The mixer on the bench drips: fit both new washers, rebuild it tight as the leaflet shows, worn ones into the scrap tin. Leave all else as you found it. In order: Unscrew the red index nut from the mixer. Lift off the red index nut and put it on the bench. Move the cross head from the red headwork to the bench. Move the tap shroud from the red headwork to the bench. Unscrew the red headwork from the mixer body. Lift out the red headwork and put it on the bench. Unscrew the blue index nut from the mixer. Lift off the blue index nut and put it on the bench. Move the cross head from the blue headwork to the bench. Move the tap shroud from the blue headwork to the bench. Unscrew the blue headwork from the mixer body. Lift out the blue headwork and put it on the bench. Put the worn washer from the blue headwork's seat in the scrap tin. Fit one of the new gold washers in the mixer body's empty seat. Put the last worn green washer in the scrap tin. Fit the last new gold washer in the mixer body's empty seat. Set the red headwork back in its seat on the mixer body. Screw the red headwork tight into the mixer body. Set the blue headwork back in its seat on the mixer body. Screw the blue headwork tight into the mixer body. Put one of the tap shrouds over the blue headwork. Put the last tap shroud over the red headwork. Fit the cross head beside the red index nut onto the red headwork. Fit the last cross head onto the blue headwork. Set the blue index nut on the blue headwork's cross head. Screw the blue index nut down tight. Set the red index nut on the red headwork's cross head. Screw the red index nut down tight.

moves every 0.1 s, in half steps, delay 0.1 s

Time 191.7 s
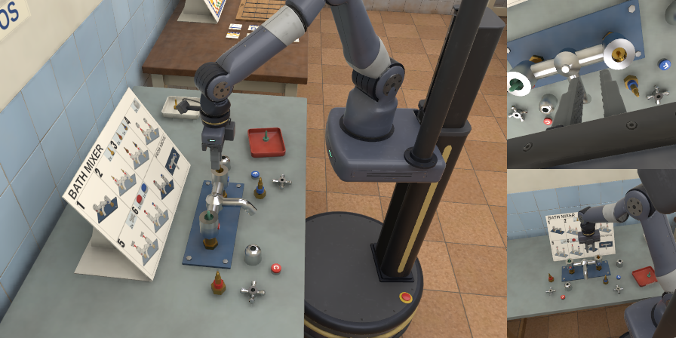C541 R476687461500600500509500600022e538586499

R491514392
R493532401
R495544427
R498548461
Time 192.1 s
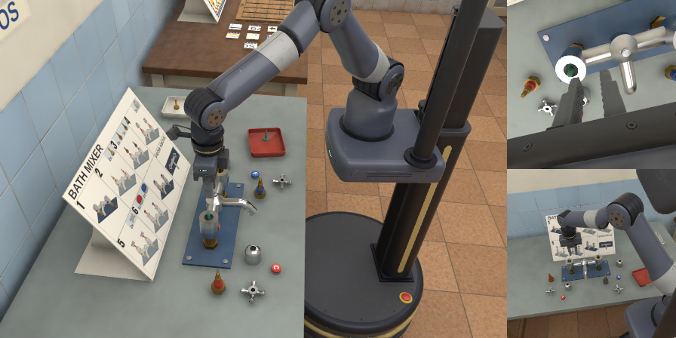C541 R474691439500600500509500600022e533598486

R499542488
R500532500
R501520503
hold
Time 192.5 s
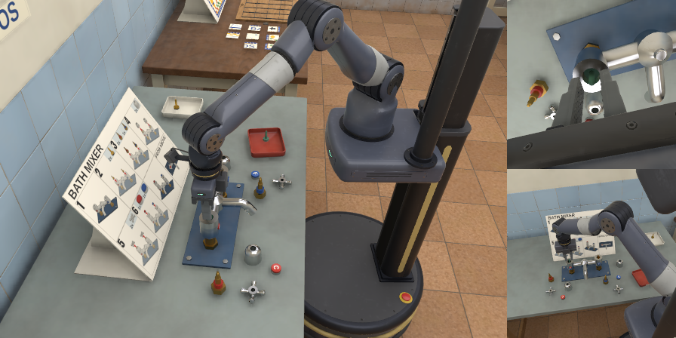C541 R473700435500600500509500600022e531601484

R501500503500500500478
hold
hold
hold
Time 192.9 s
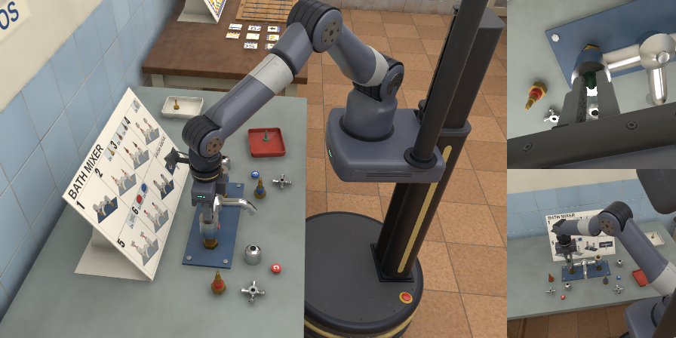C541 R473701435500600500509500600006e531602484

hold
hold
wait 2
R502478501
R504456505
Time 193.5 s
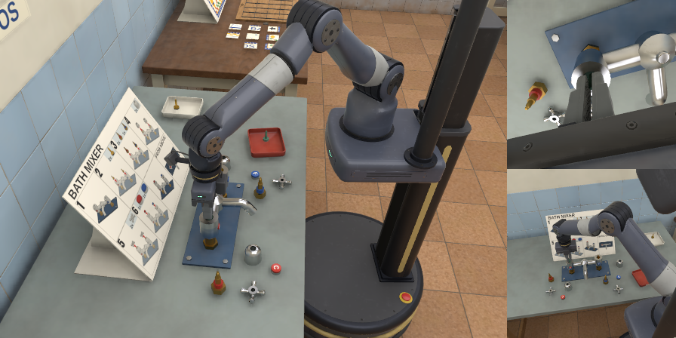C541 R473700435500600500509500600005e531601484

R509444521
R515444540
R528458571
R538474596
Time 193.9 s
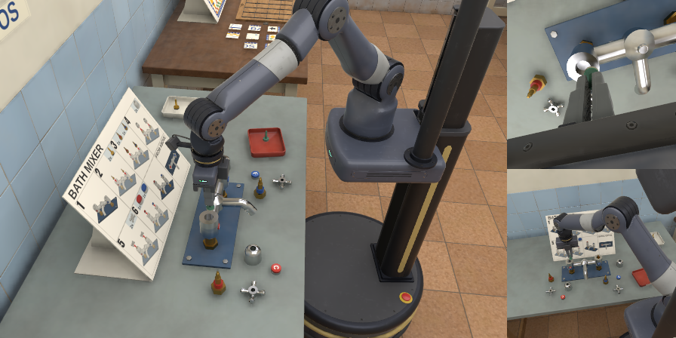C541 R476689441500600500509500600005e536592491

R540486609500498500500
R542494610
R542502610
R543506613
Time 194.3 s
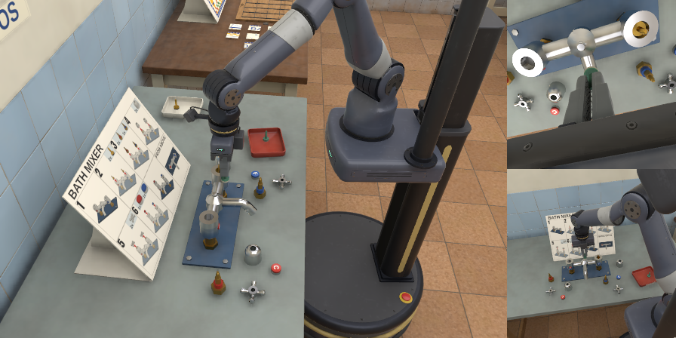C541 R484687464500600499508501600005e545580505

R543510613
R541512612
R542514610
R540516609
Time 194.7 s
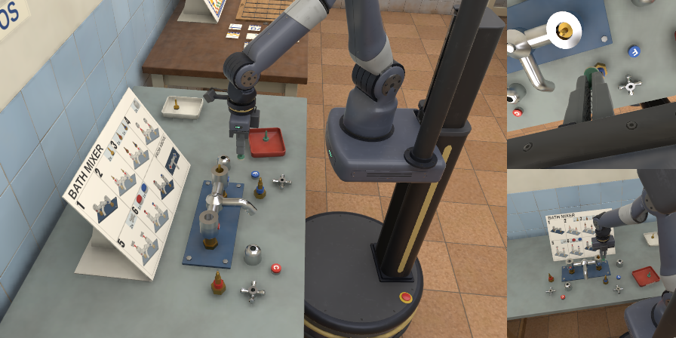C541 R492689485500600499508501600005e550575514

R540518609503498499500
R540522609
R540526609
R539528606
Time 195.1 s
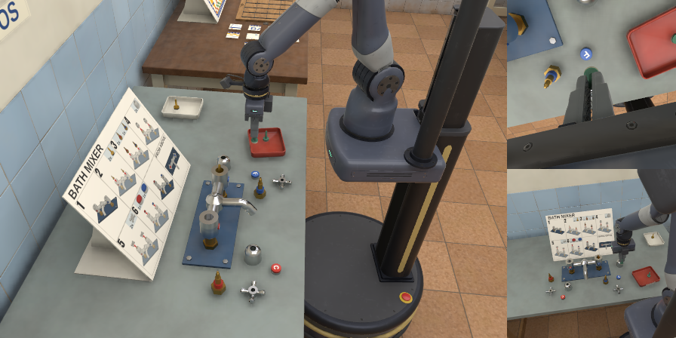C541 R502693508500600500507500600005e556571523

R537530601
R534534590
R525532565
R514528539
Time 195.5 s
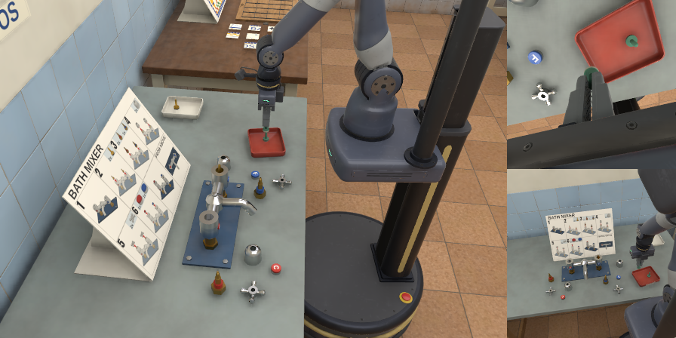C541 R511701531500600500508500600005e556571531

R506516519500498500500
R501506507
hold
hold
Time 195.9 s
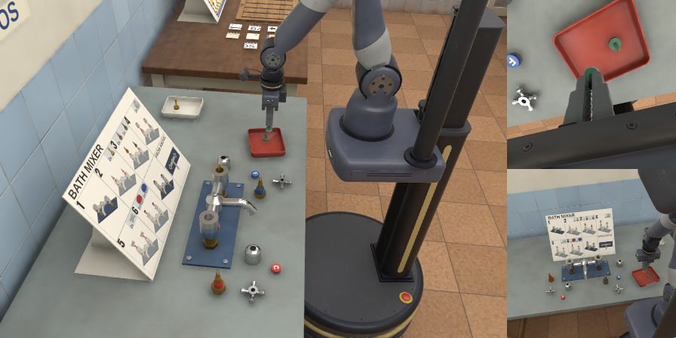C541 R512704534500600499507501600005e554572532

hold
hold
R500500500
R498500499
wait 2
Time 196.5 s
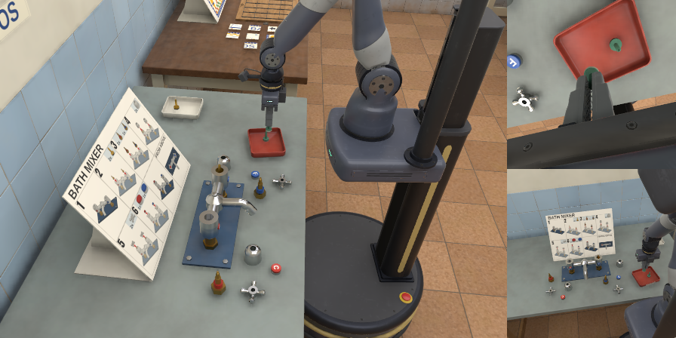C541 R512704534500600500507500600005e554572532

hold
R500522500
R499546502
R497562501
R497566501
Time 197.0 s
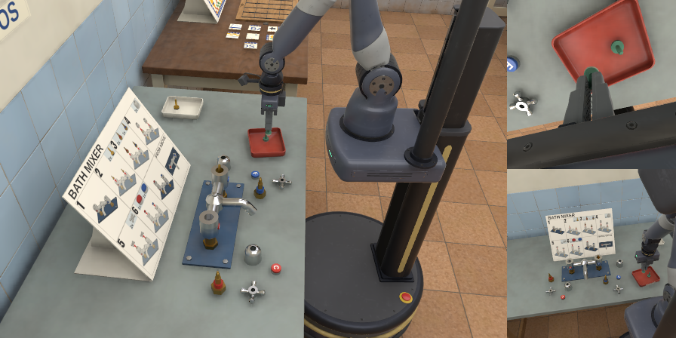C541 R511711534500600500507500600005e544576533

R500554500
R502536501
R502524501
R502516501
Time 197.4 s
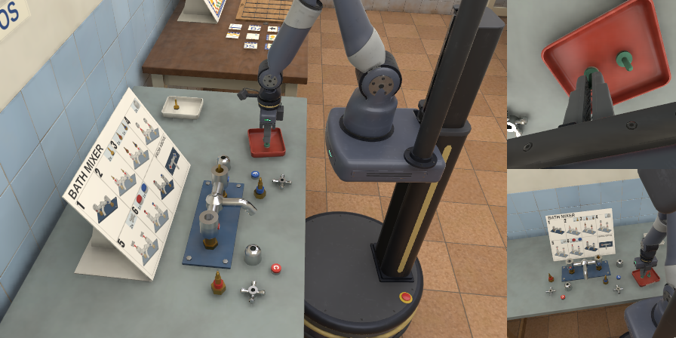C541 R511721534500600500507500600005e535582533

R500508500
hold
hold
hold
R502502501500500500517
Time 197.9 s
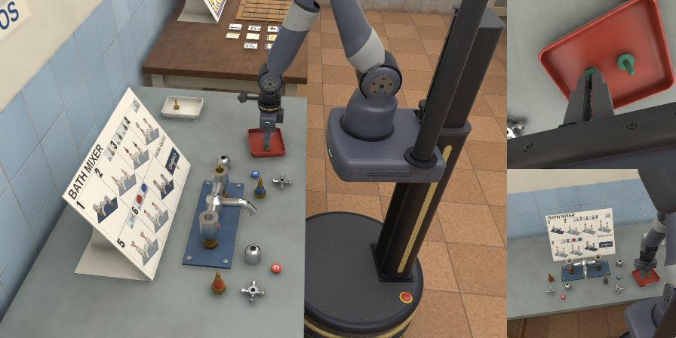C541 R511722534500600500507500600005e534582533

hold
hold
hold
R500494500
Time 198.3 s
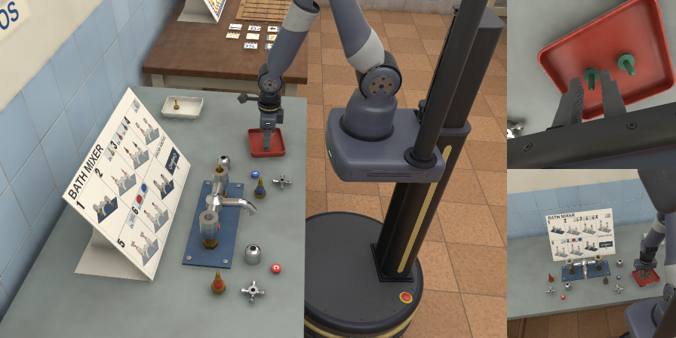C541 R511723534500600500507500600022e534582533

R499474502
R495454504
R478442516500502500500
R456444531500504500500
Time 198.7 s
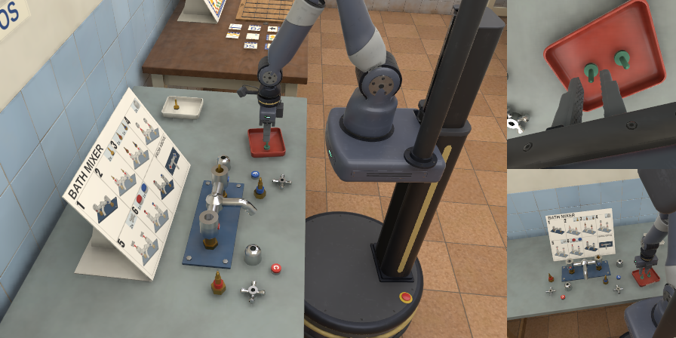C541 R509714535500600500507500600022e542577533

R432456548500506500500
R415470559500506500500
R408480564500504500500
R406486564500504500500
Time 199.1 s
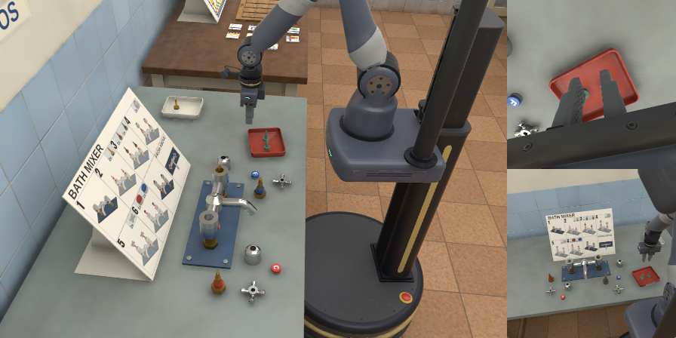C541 R492707547500600499511501599022e540579539

R405492565502506501500
R405496565502506501500
R406500564502504501500
R406502564500504500500
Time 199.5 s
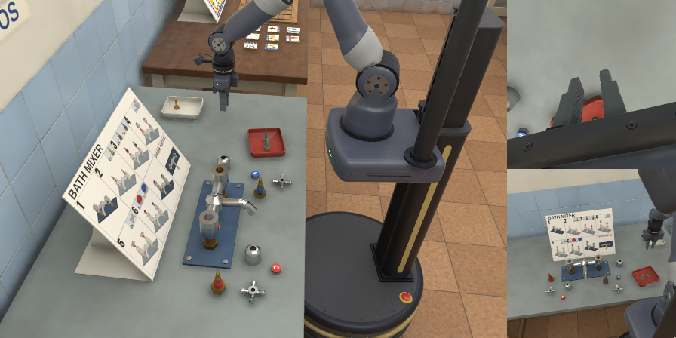C541 R471706561500600500515500599022e529587546

R406504564500506500500
R405508565501506503500
R405510565501506503500
R406514564
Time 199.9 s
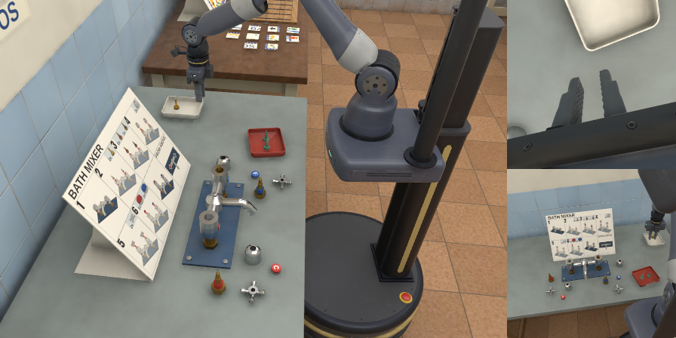C541 R453708574500600500518500598022e520597551

R413518558502504501500
R422522554502506501500
R442522537
R466522523
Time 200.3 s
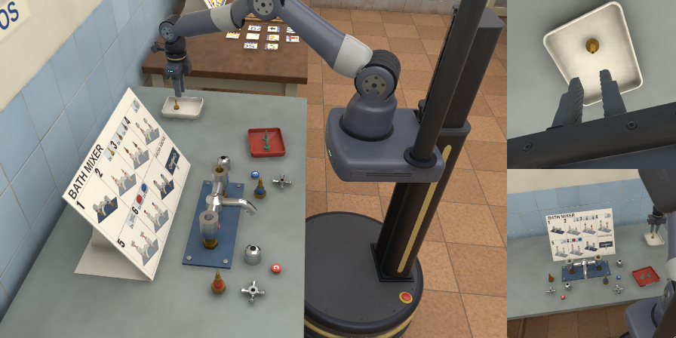C541 R434713587501600500522500598022e507621560

R484512510
R495504504
hold
hold
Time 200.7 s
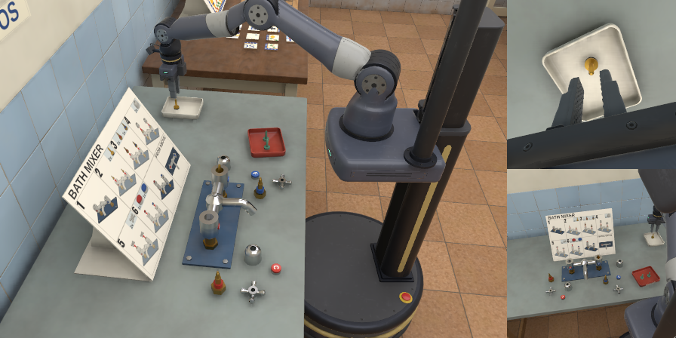C541 R432715588500600500522500598022e505624560

hold
hold
R504496497
hold
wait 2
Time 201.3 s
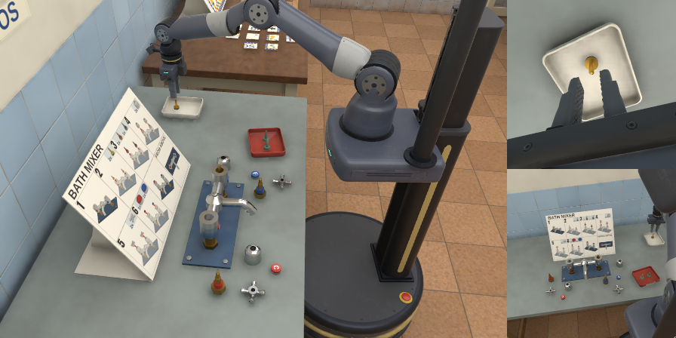C541 R432714588500600500522500598022e506624560

R502518501
R501536503
R499540502
R500528500
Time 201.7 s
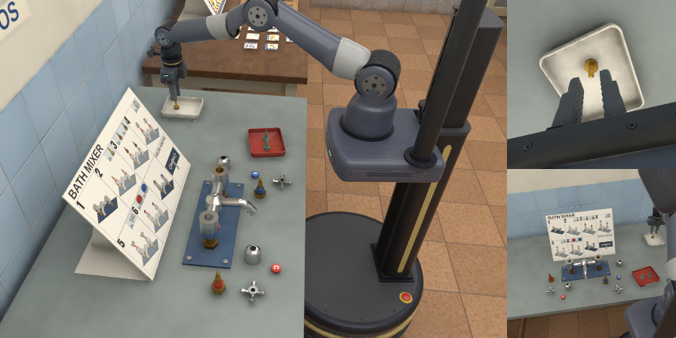C541 R432720588500600500522500598022e504628561

R503514499
hold
hold
R502498501500502500478
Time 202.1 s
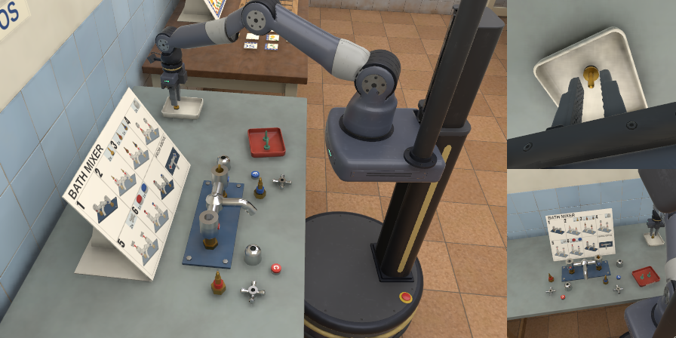C541 R432722588500600500522500598022e504628561

hold
hold
hold
hold
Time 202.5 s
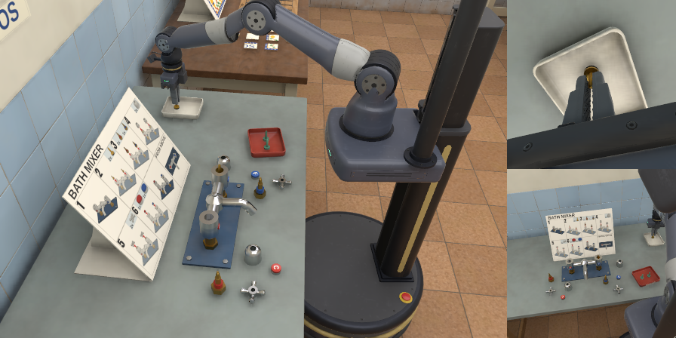C541 R432722589500600500523500597005e504629561

hold
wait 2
R501474498
R503448495
R509430473499498502500
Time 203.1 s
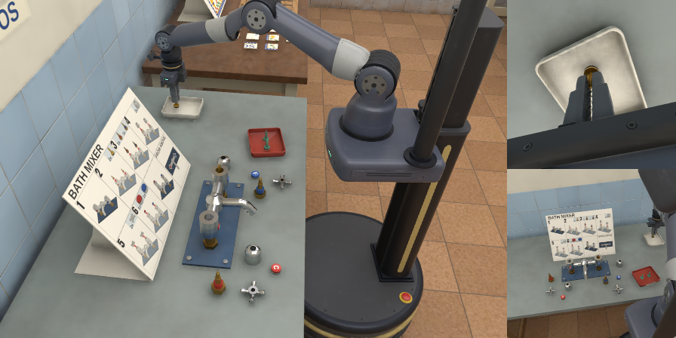C541 R432717588500600500523500597005e505625560

R517428446
R524432420500498500500
R530444400501496498500
R533454393
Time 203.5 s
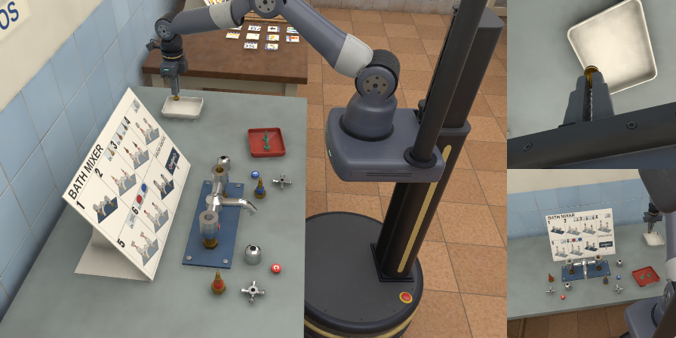C541 R436704573500600500521500598005e510609551

R532458391498498499500
R533464389498498499500
R533468389
R534470387500496500500
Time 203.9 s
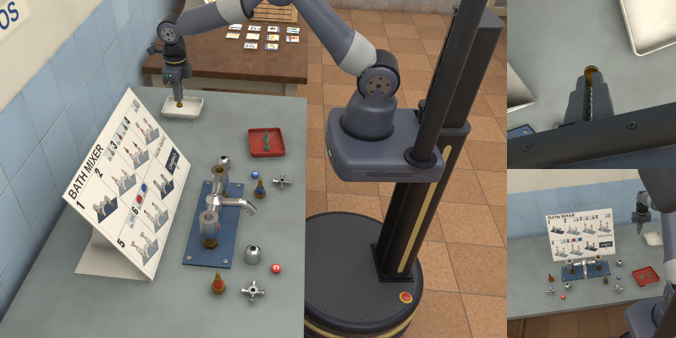C541 R442697551500600500519500598005e515600542

R533472389
R533474389498498499500
R534476387498498499500
R534478387498496499500
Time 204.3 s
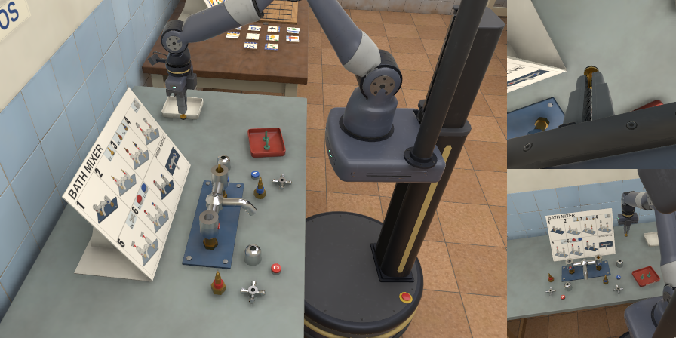C541 R448691527500600500517500598005e522592530

R534480387
R535482385
R536484388500498500500
R534486387499496502500
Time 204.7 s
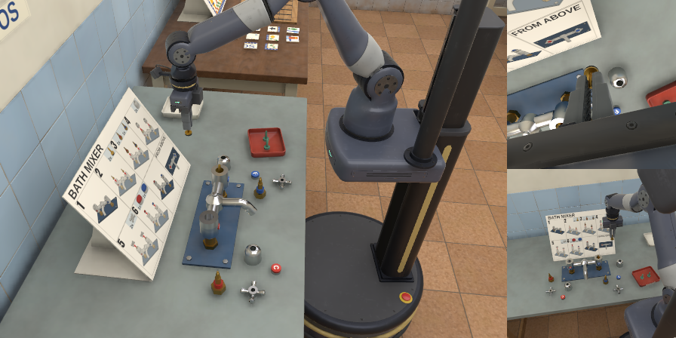C541 R455687502500600500516500599005e527588519

R534488387497496501500
R533490389498498499500
R534492387498498499500
R535496385500496500500
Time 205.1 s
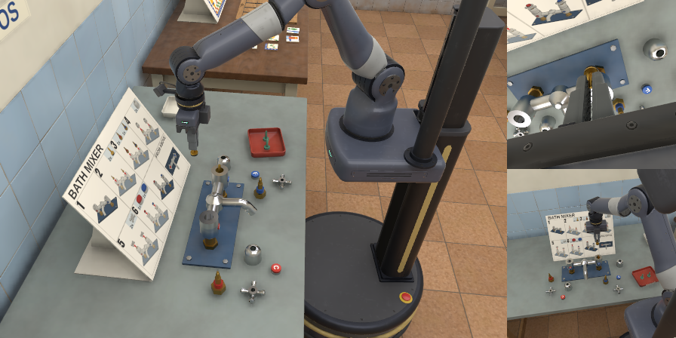C541 R463685474500600500513500599005e532588506

R534498387
R534504387498498499500
R534510392498498499500
R531520399
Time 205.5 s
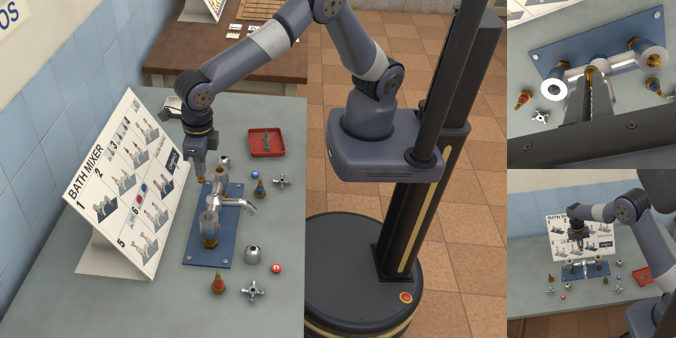C541 R469686450500600501511499599005e533593494

R528528408497496501500
R520536440
R511536470
R505522491
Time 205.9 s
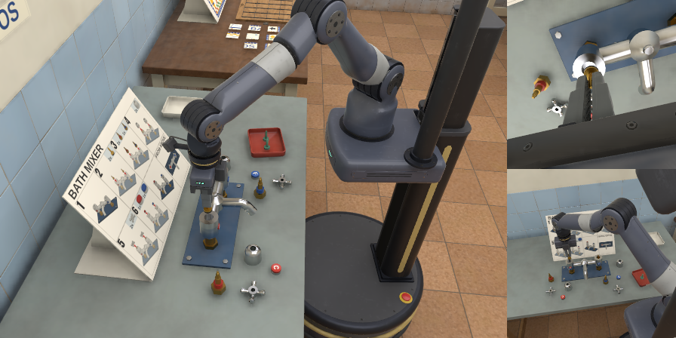C541 R473694435500600500510500600005e532599485

R503506499500500500500
hold
R501498503
hold
R500502504
R500508504
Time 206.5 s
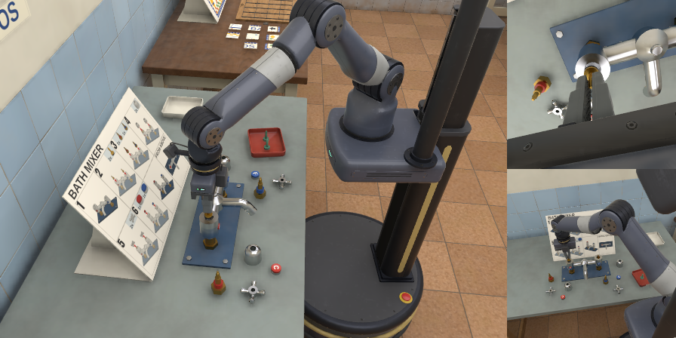C541 R473695435500600500510500600005e532600485

R503512504
R503516504
R501516503
R500514500
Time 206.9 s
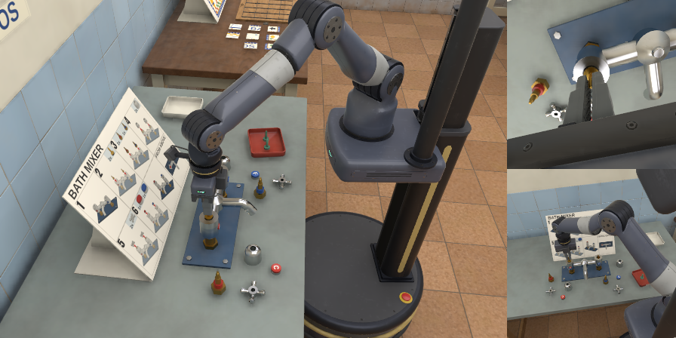C541 R473698435500600500510500600005e531601484

R502512501
R502510501
R501506503
hold
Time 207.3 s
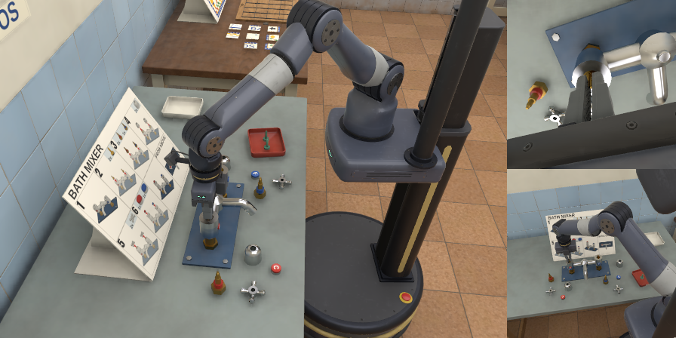C541 R473701435500600500510500600005e530602484

hold
R501502503500500500517
hold
hold
hold
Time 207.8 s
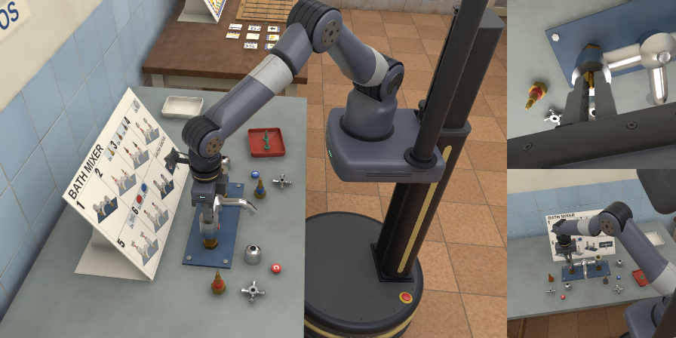C541 R473701435500600500510500600019e530602484

hold
R502498501
R502486501
R502468501
R504454493500500500525
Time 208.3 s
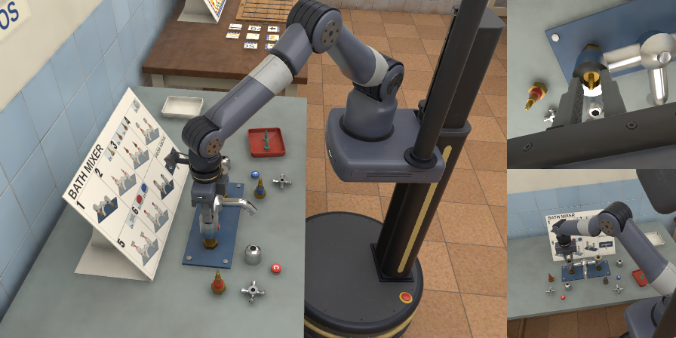C541 R473699435500600500510500600022e531601484

R508452480
R514464456
R517486428
R522510410
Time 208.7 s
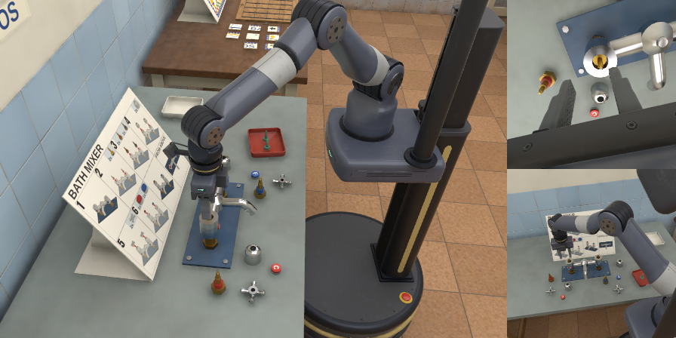C541 R475691428500600500510500600047e533603480

R524528407
R522542415
R518554431
R512552452
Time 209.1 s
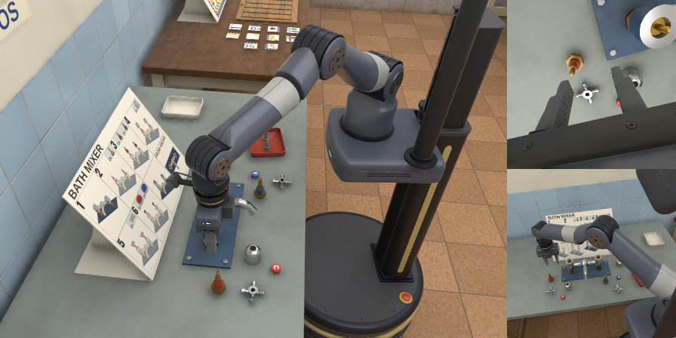C541 R479697410500600501510499600047e533613471

R507542474
R503526490
R503512499
hold
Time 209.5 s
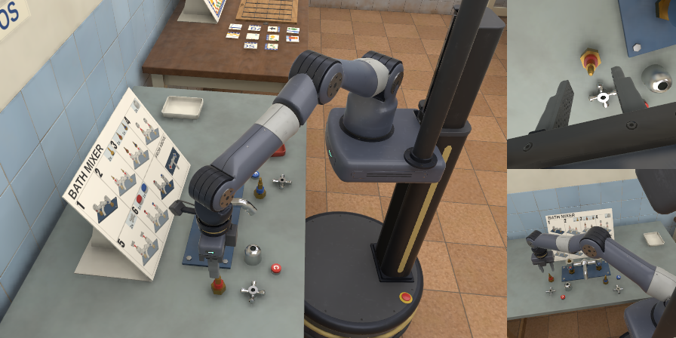C541 R480707403500600500510500600047e532623465

hold
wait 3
R503498504
hold
R503498504
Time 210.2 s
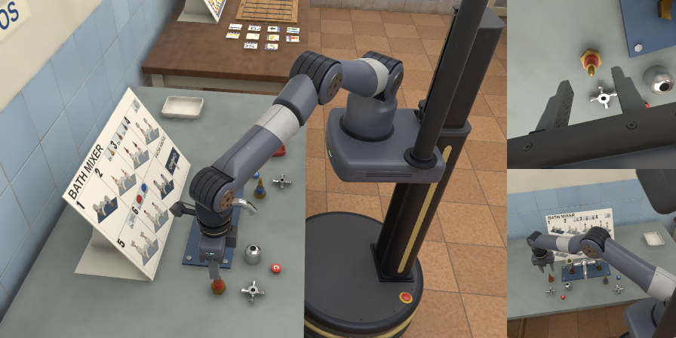C541 R480707403500600500510500600047e532623466

hold
hold
R502516501
R502538501
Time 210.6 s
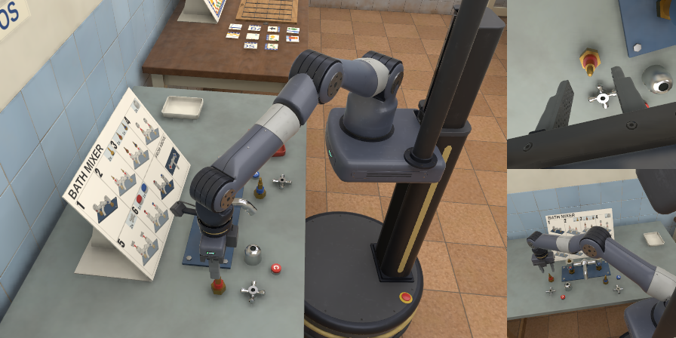C541 R480707403500600500510500600047e532623465

R502556501
R502562501
R502556501
R501548503
